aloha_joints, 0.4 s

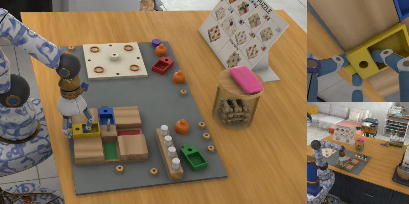R joints 4 -23 -33 140 -15 56 42, 230 -170 53, 5 -5 -100, 35 -93 6, 34, tips 0 -23 145, 28 16 147, -18 9 145. Torso joints 432. Base. Camera 17 -1304 1152, 30 71 -64, 94 -32 9
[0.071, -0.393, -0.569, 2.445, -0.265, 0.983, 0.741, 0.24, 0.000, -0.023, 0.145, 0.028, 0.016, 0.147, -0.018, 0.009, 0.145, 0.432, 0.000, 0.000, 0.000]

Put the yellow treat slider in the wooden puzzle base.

[0.057, -0.356, -0.625, 2.447, -0.230, 0.953, 0.686, 0.13, 0.000, -0.018, 0.143, 0.010, 0.007, 0.140, -0.007, 0.009, 0.141, 0.432, 0.000, 0.000, 0.000]
